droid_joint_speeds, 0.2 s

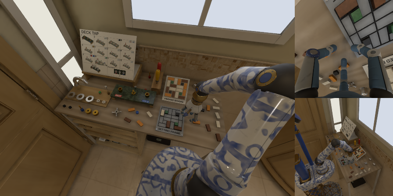R joints 24 36 31 117 -29 37 -4, 453 7 49, -5 1 -100, 87 49 -4, 42, tips 0 -29 147, 25 15 146, -25 15 147. Torso joints 585. Base. Camera 12 169 751, 58 15 -80, 25 -97 0

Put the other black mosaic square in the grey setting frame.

[0.53, 0.38, 0.35, -0.55, -0.36, 0.39, -1.37, 0.70, 0.000, 0.000, 0.000, 0.000, 0.000, 0.000, 0.000, 0.000, 0.000, 0.000, 0.000, 0.000, 0.00]
